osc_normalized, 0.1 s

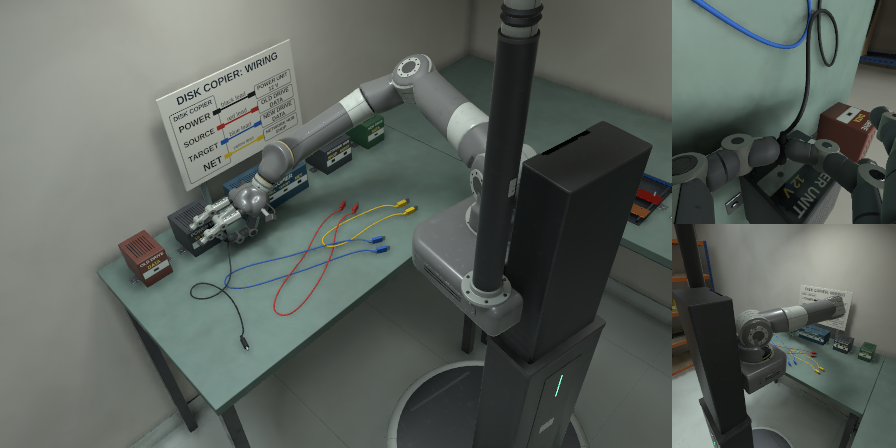R 620 438 44, 3 74 -67, -11 67 74, 4, tips 0 -16 158, 30 93 177, 0 11 161, -30 93 177. Base. Camera -544 704 1082, 66 -35 -67, -53 -84 -9

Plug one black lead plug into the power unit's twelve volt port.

[0.017, -0.001, 0.006, -0.005, -0.020, 0.000, 1.00, 0.000, 0.000, 0.000, 0.000, 0.000, 0.000, 0.000, 0.000, 0.000, 0.000, 0.000, 0.000, 0.000, 0.000, 0.000]
